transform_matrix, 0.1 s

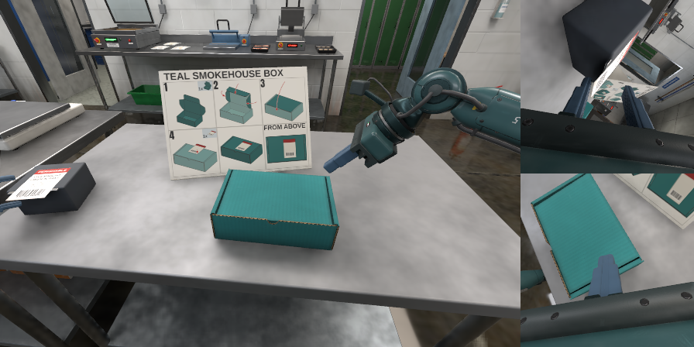R 532 -105 143, 20 59 -79, 94 -33 -1, 0. L 451 563 93, 81 -49 -32, 43 12 89, 45. Base. Head 5 36. Camera 117 7 412, 81 7 -58, 8 -100 0
right matrix: 0.264 0.944 0.195 0.532 0.741 -0.329 0.586 -0.105 0.617 -0.010 -0.787 0.143; gripper: 0.000
left matrix: 0.404 0.432 0.806 0.451 0.861 0.118 -0.495 0.563 -0.309 0.894 -0.325 0.093; gripper: 0.045
base: 0.000 0.000 0.000
head: 0.084 0.620

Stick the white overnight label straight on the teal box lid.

right matrix: 0.265 0.944 0.195 0.532 0.741 -0.329 0.586 -0.105 0.617 -0.010 -0.787 0.143
left gripper: 0.005
